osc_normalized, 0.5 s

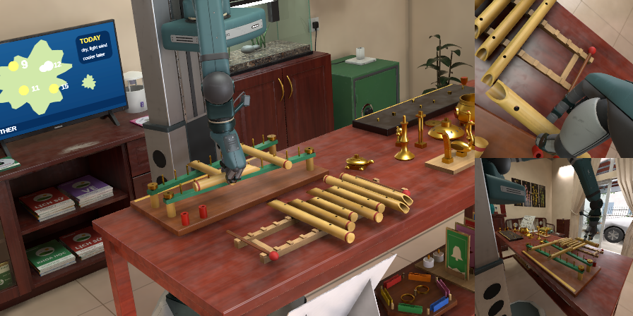R 399 -365 925, -55 24 -80, 73 -32 -60, 9, tips 15 29 124, 16 62 125, 7 45 62. Base. Camera 1426 -1499 1551, -61 70 -36, 77 63 -10

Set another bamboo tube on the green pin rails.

[-0.345, 0.008, -0.003, 0.005, -0.003, 0.830, 1.00, 0.000, 0.000, 0.000, 0.000, 0.000, 0.000, 0.000, 0.000, 0.000, 0.000, 0.000, 0.000]
